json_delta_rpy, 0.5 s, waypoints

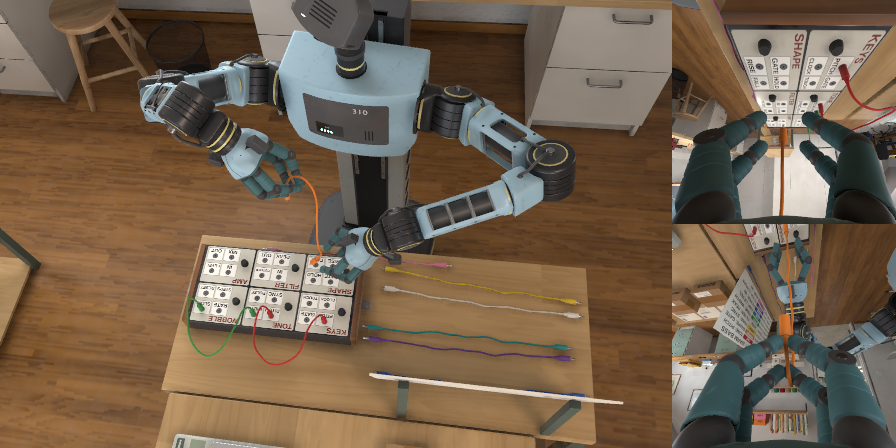R 444 -2 473, 3 67 -74, -100 4 0, 1, tips 19 -7 131, 19 11 131, -19 6 130, -19 -5 130. L 433 49 171, 9 -66 -75, 99 13 1, 35, tips 18 26 131, 19 -26 131, -19 -26 131, -19 26 131. Base. Camera 965 296 1383, -45 -19 -87, -26 96 -8

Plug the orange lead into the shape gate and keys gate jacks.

{"right": {"position": {"x": 0.0, "y": 0.0, "z": 0.1}, "grip": 0.00, "thumb": {"thumb_x": 0.0, "thumb_y": 9.1, "thumb_z": -3.9}, "index": {"index_x": 0.0, "index_y": -14.1, "index_z": -5.9}, "middle": {"middle_x": 0.0, "middle_y": -11.3, "middle_z": -5.7}, "ring": {"ring_x": 0.0, "ring_y": 10.6, "ring_z": -5.5}}, "left": {"position": {"x": 0.4, "y": -8.0, "z": 20.9}, "rotation": {"roll": -0.4, "pitch": 0.3, "yaw": 0.0}, "thumb": {"thumb_x": 0.0, "thumb_y": -0.5, "thumb_z": 0.3}, "index": {"index_x": 0.0, "index_y": 0.4, "index_z": -0.1}, "middle": {"middle_x": 0.0, "middle_y": 0.0, "middle_z": -0.1}, "ring": {"ring_x": 0.0, "ring_y": 0.4, "ring_z": 0.2}}}
